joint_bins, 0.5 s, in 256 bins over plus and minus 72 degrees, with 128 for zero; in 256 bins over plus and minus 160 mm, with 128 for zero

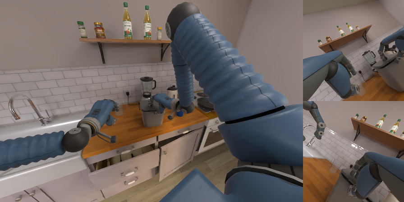R joints 131 8 -31 125 -37 77 20, 686 -464 218, 59 7 -80, 80 9 59, 44, tips 27 41 198, 42 110 200, 11 110 199, -18 65 106. L joints 89 24 78 117 -3 59 -83, 692 -156 276, 58 -39 -72, -60 40 -69, 44, tips 26 -40 198, 37 -109 200, 7 -110 199, -22 -111 194. Torso joints 383. Camera 98 -54 675, 73 -49 -47, -55 -83 0

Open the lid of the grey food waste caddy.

132 126 126 125 121 117 139 73 127 128 128 128 128 128 128 128 128 128 128 128 128 128 128 128 128 128 128 72 128 128 128 128 128 128 128 128 128 128 128 128 128
